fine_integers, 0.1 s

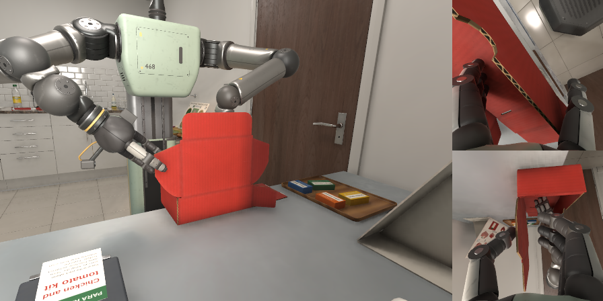R 520 -144 983, 4 76 -65, -100 3 -2, 33, tips 0 -26 145, 23 24 146, 0 24 146, -23 24 146. L 422 81 829, 8 -7 -99, -76 64 -10, 126, tips 0 76 145, 23 -74 147, 0 -74 146, -23 -74 147. Base. Camera 1075 -290 1146, -83 50 -22, 51 86 3
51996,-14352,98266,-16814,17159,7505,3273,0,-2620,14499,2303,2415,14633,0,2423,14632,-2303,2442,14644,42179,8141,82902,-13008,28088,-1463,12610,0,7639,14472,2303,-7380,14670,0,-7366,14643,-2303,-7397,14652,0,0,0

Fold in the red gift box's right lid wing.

48818,-14266,97983,-16795,17093,6893,3226,0,-2577,14487,2303,2420,14628,0,2428,14627,-2303,2447,14639,41544,8608,81139,-13007,28626,73,11727,0,7549,14472,2303,-5580,15170,0,-5947,15155,-2303,-6962,14840,1,-2,3
